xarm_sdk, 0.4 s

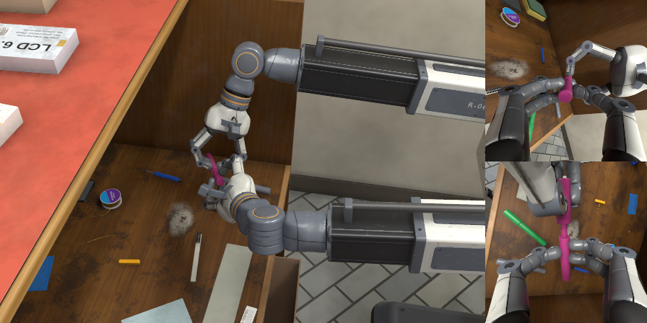R 725 -31 143, 25 38 -89, 89 28 37, 8, tips 0 -14 130, 12 11 129, -12 10 131. L 702 13 165, 52 -77 -36, -32 -57 76, 8, tips 0 15 130, 12 -10 131, -12 -10 131. Camera 503 770 949, 14 -71 -69, -98 -19 0
right.set_servo_cartesian([725.3, -30.6, 143.0, 157.5, -15.6, 113.9])
right.set_gripper_position(53)
right.move_thumb(0.0, -14.2, 129.7)
right.move_index(11.5, 11.3, 129.2)
right.move_middle(-11.5, 10.4, 130.9)
left.set_servo_cartesian([701.8, 13.1, 164.5, 115.3, -33.0, 19.5])
left.set_gripper_position(54)
left.move_thumb(0.0, 14.9, 129.9)
left.move_index(11.5, -10.4, 130.5)
left.move_middle(-11.5, -9.8, 130.6)

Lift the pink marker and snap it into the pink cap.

right.set_servo_cartesian([723.7, -27.6, 144.6, 157.5, -15.6, 113.9])
right.set_gripper_position(0)
right.move_thumb(0.0, -5.1, 124.2)
right.move_index(11.5, 3.3, 125.0)
right.move_middle(-11.5, 1.5, 125.8)
left.set_servo_cartesian([703.5, 9.7, 162.8, 115.3, -33.0, 19.5])
left.set_gripper_position(0)
left.move_thumb(0.0, 3.6, 123.4)
left.move_index(11.5, -0.4, 125.2)
left.move_middle(-11.5, -0.9, 126.5)
